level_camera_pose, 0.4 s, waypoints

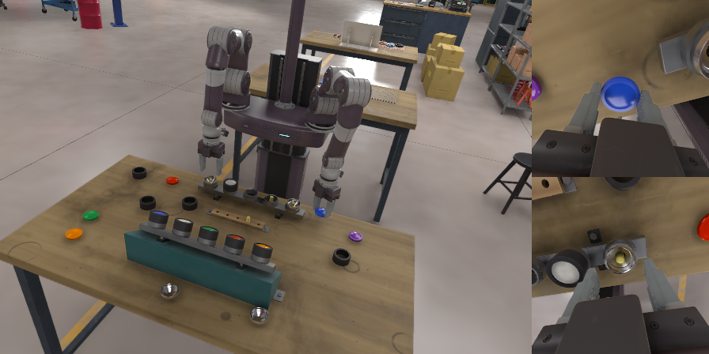R -143 793 1293, 0 100 -1, -94 1 34, 61. L 303 854 1162, 0 100 -1, -65 1 76, 50. Base. Camera 1752, 5 53 85, 100 -10 0
R464698573500600499406501534061 L576713541500600499435501576050 B500500500

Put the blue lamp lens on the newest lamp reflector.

R463698572500600499406501534082 L575712541500600499435501576040
